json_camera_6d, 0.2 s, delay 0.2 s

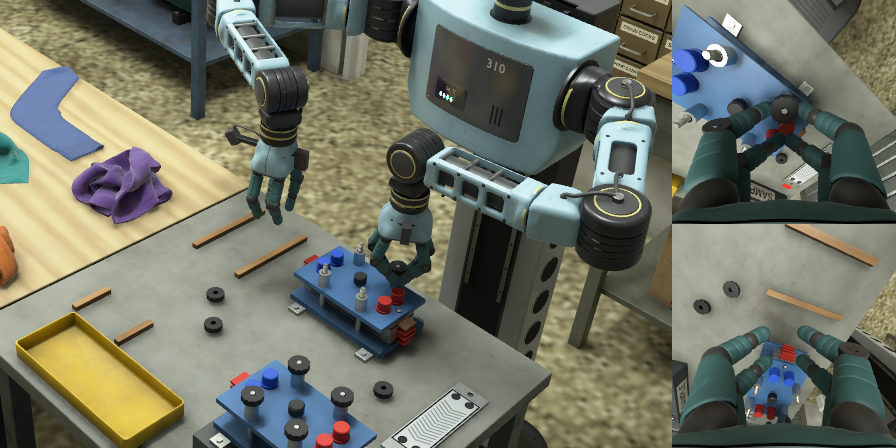R -103 -28 1711, -9 81 58, 39 -51 77, 27, tips 18 -22 131, 19 22 131, -19 22 131, -19 -21 131. L 99 78 1655, -9 81 58, 99 12 -1, 22, tips 18 20 131, 19 -19 131, -19 -5 126, -19 7 127. Base. Camera 1125, 9 -81 -58
{"right": {"position": [-0.103, -0.028, 1.711], "rotation": [-0.917, -0.292, 0.271, 0.389, -0.507, 0.769], "gripper": 0.027, "thumb": [0.018, -0.022, 0.131], "index": [0.019, 0.022, 0.131], "middle": [-0.019, 0.022, 0.131], "ring": [-0.019, -0.021, 0.131]}, "left": {"position": [0.099, 0.078, 1.655], "rotation": [0.081, -0.577, 0.813, 0.993, 0.118, -0.015], "gripper": 0.022, "thumb": [0.018, 0.020, 0.131], "index": [0.019, -0.019, 0.131], "middle": [-0.019, -0.005, 0.126], "ring": [-0.019, 0.007, 0.127]}, "base": [0.000, 0.000, 0.000]}

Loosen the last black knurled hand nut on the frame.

{"right": {"position": [-0.103, -0.028, 1.711], "rotation": [-0.917, -0.291, 0.272, 0.389, -0.507, 0.770], "gripper": 0.028, "thumb": [0.018, -0.022, 0.131], "index": [0.019, 0.022, 0.131], "middle": [-0.019, 0.022, 0.131], "ring": [-0.019, -0.022, 0.131]}, "left": {"position": [0.116, 0.073, 1.662], "rotation": [-0.834, -0.380, 0.400, 0.544, -0.450, 0.708], "gripper": 0.008, "thumb": [0.018, 0.014, 0.129], "index": [0.019, -0.010, 0.128], "middle": [-0.019, -0.010, 0.128], "ring": [-0.019, 0.012, 0.128]}, "base": [0.000, 0.000, 0.000]}
